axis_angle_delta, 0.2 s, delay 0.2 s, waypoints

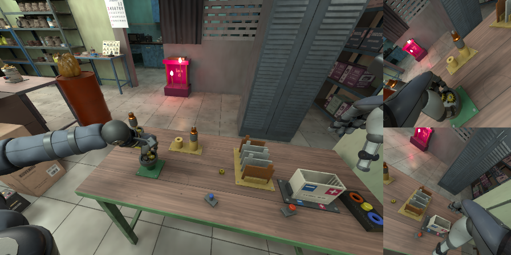R 450 -206 338, 0 0 -100, 100 0 0, 96, tips 15 -12 123, 21 106 124, 4 106 125, -13 107 122, -28 104 102. L 459 331 96, 0 0 -100, -100 -3 0, 25, tips 15 -19 124, 15 -75 125, 6 -43 73, -10 -41 62, -21 -39 58. Camera 132 30 539, 76 28 -59, 34 -94 0

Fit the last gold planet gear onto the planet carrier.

right position: 0.0 0.1 0.0; rotation: 0.02 0.00 -1.00 0.7
left position: 0.6 -2.3 3.5; rotation: 0.09 -0.19 -0.98 0.6; gripper: 1.8; thumb: 0.0 -0.4 0.0; index: -0.1 0.3 0.0; middle: 0.0 0.0 0.1; ring: 0.0 0.1 0.3; little: 0.0 0.0 0.2
